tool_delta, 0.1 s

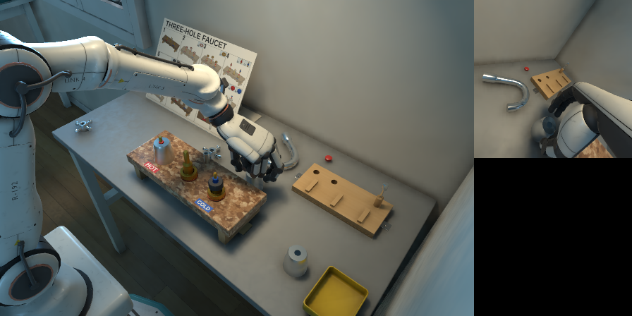R 42 705 673, 0 100 0, 94 0 -34, 63, tips 21 24 176, 34 108 178, 9 108 178, -14 57 94, -30 56 85. Base. Camera 777, 0 70 71, 100 1 0

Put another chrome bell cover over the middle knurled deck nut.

R500501506500500500501t500500500i500500500r500500500l501500499 B500500500
